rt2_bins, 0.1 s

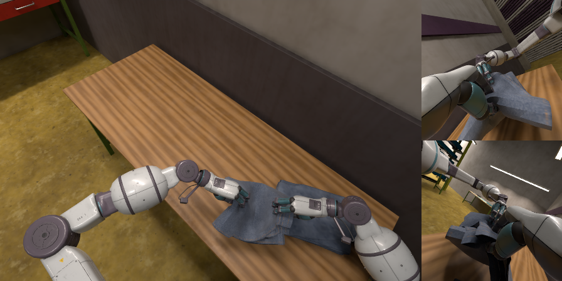R 687 27 205, -8 50 -86, -15 85 51, 9, tips 24 47 151, 28 77 155, 5 77 154. L 652 193 206, 9 -50 -86, -16 85 -51, 9, tips 19 -44 152, 30 -73 154, 6 -74 154. Base. Camera 311 192 1102, 52 20 -83, 40 -91 3

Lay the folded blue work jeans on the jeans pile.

0 133 117 128 129 128 127 255 128 128 128 128 128 128 128 128 128 134 117 128 127 129 127 255 128 128 128 128 128 128 128 128 128 128 128 128
